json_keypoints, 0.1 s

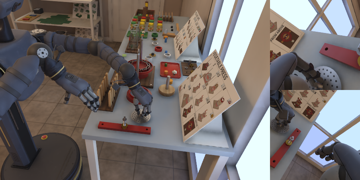R 479 -248 202, 0 0 -100, 100 0 0, 96, tips 15 -12 123, 21 106 124, 4 106 125, -13 107 122, -28 104 102. L 695 -76 25, 0 0 -100, -87 49 0, 7, tips 15 -32 125, 24 -53 126, 6 -54 124, -10 -40 60, -21 -40 54. Base. Camera 730 -795 689, -8 81 -59, 99 13 4
{"right": {"points": [478.8, -247.6, 322.4, 420.7, -247.5, 202.5, 536.7, -247.7, 202.4], "thumb": [14.9, -12.0, 123.1], "index": [21.1, 105.6, 124.2], "middle": [3.9, 106.3, 125.3], "ring": [-12.5, 106.7, 121.6], "little": [-28.1, 104.4, 102.2]}, "left": {"points": [695.0, -75.6, 144.6, 683.5, -69.2, 24.6, 706.9, -82.4, 24.7], "thumb": [14.6, -31.6, 124.5], "index": [23.8, -52.8, 125.6], "middle": [6.3, -54.0, 124.4], "ring": [-9.6, -40.3, 60.2], "little": [-21.2, -39.9, 54.2]}, "base": [0.0, 0.0, 0.000]}

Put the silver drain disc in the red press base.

{"right": {"points": [478.3, -247.6, 322.7, 420.2, -247.5, 202.8, 536.2, -247.6, 202.7]}, "left": {"points": [695.7, -70.0, 178.4, 687.4, -65.2, 58.4, 704.8, -75.1, 58.4], "thumb": [15.6, -37.6, 122.5], "index": [23.1, -50.1, 125.1], "middle": [6.2, -52.0, 123.6], "ring": [-9.7, -41.2, 59.4], "little": [-20.9, -40.9, 53.3]}, "base": [0.0, 0.0, 0.001]}
